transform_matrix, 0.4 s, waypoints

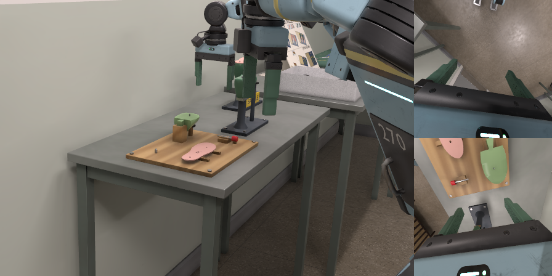R 345 -680 160, -1 0 -100, 79 -61 -1, 92. L 430 46 282, 0 0 -100, 0 100 0, 110. Base. Camera 693 882 478, -20 -93 -29, -98 20 5
right matrix: 0.613 0.790 -0.012 0.345 0.790 -0.613 -0.003 -0.680 -0.010 -0.008 -1.000 0.160; gripper: 0.092
left matrix: -1.000 -0.001 0.001 0.430 -0.001 1.000 0.001 0.046 -0.001 0.001 -1.000 0.282; gripper: 0.110
base: 0.000 0.000 0.000

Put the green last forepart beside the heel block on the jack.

right matrix: 0.613 0.790 -0.003 0.428 0.790 -0.613 -0.003 -0.650 -0.004 -0.001 -1.000 0.092
left matrix: -1.000 -0.001 0.000 0.430 -0.001 1.000 0.000 0.046 0.000 0.000 -1.000 0.282
